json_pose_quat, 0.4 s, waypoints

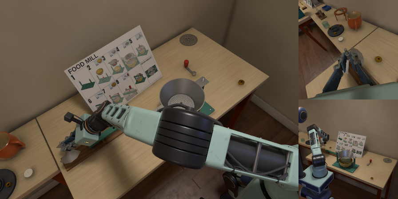R 641 451 128, 40 65 -64, 85 -52 0, 15. Base. Camera 164 343 850, 48 -31 -82, -64 -76 -8
{"arm": {"position": [0.641, 0.451, 0.128], "rotation": [0.205, -0.790, -0.443, -0.371], "gripper": 0.015}, "base": [0.000, 0.000, 0.000]}

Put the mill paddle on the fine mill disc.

{"arm": {"position": [0.666, 0.302, 0.172], "rotation": [0.193, -0.806, -0.413, -0.379], "gripper": 0.000}}
